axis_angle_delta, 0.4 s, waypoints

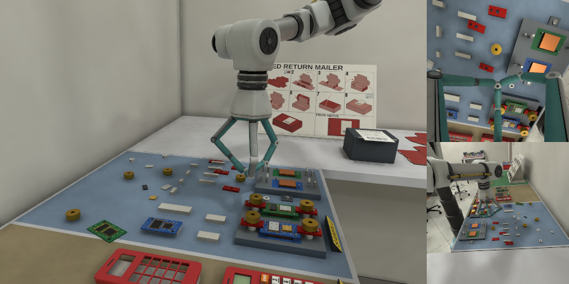R 360 -252 30, 0 0 -100, -96 27 0, 10, tips 0 -12 167, 10 5 167, -10 6 167. Base. Camera 308 315 298, 21 -93 -30, -97 -22 2

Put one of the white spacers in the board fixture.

position: -9.9 -3.3 -0.3; rotation: 0.01 0.03 1.00 11.3; gripper: 0.0; thumb: 0.0 0.1 -0.1; index: -0.3 -0.1 -0.1; middle: 0.3 -0.2 -0.1
base: 0.0 0.0 0.0
